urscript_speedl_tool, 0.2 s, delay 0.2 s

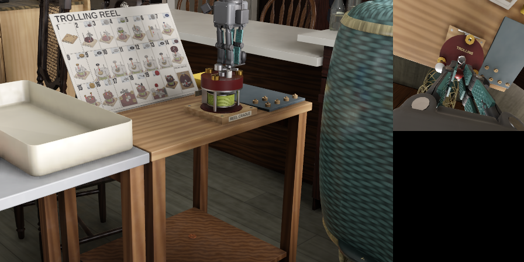R 90 310 1510, 0 100 0, 68 0 73, 16. Camera 473, 0 33 95, 100 -1 0

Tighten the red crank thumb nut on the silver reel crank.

speedl(in_tool([0.000, 0.000, 0.000, 0.01, -0.01, 0.95]), a=5)
rq_move(236)
